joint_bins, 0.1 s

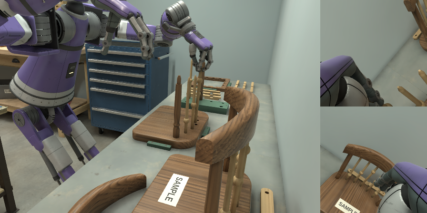R joints 116 75 -57 111 -101 90 -146, 487 -337 368, 0 0 -100, 100 -1 0, 96, tips 15 -12 123, 21 106 124, 4 106 125, -13 107 122. L joints 107 28 -65 98 51 -90 42, 590 56 267, 4 12 -99, -96 28 -1, 0, tips 14 -38 124, 23 -46 124, 6 -57 126, -10 -40 60. Torso joints 418. Base. Camera 761 -858 448, -31 88 -35, 94 34 2

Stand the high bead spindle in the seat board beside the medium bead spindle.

128 128 128 128 128 128 128 255 128 128 128 128 128 128 128 128 128 128 128 128 128 128 128 128 128 128 128 0 128 128 128 128 128 128 128 128 128 128 128 128 128 128 128 128
